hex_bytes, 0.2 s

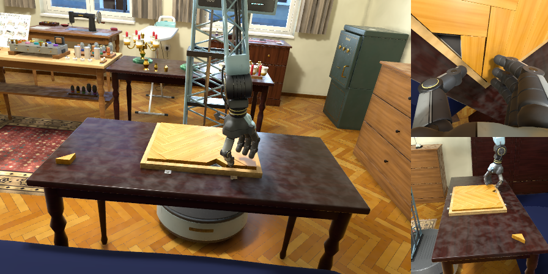R 165 544 992, 14 98 14, 68 -20 70, 56, tips 0 -40 175, 30 38 178, 0 39 178, -30 40 178. Camera 612, 4 43 90, 100 -8 0

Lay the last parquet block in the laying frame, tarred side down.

7FF7E8865800800800A0F800800800800800800800800800800800800
